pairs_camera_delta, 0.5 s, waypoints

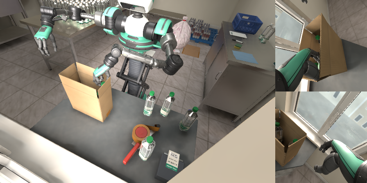R -514 -239 776, -3 80 60, -16 59 -79, 55, tips 15 12 124, 24 81 125, 6 82 125, -10 40 66, -22 39 59. L -202 -49 772, 4 79 61, 100 -9 4, 21, tips 15 -28 124, 24 -62 125, 7 -66 126, -10 -43 56, -22 -42 51. Base. Camera 792, 8 -69 -72

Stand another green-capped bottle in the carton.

R: position x=+1 y=-1 z=+0 rotation rx=+0.0 ry=+0.0 rz=+0.0 grip=-1 thumb thumb_x=+0 thumb_y=+1 thumb_z=+0 index index_x=+0 index_y=+0 index_z=+0 middle middle_x=+0 middle_y=+0 middle_z=+0 ring ring_x=+0 ring_y=+0 ring_z=+0 little little_x=+0 little_y=+0 little_z=+0 | L: position x=-1 y=+22 z=+24 rotation rx=-0.1 ry=+0.1 rz=-0.2 grip=-15 thumb thumb_x=+2 thumb_y=-29 thumb_z=-11 index index_x=-3 index_y=+14 index_z=-5 middle middle_x=-1 middle_y=+19 middle_z=-8 ring ring_x=+0 ring_y=+0 ring_z=+0 little little_x=+1 little_y=+0 little_z=+0 | base forward=+0 left=+0 turn_left=+0.0
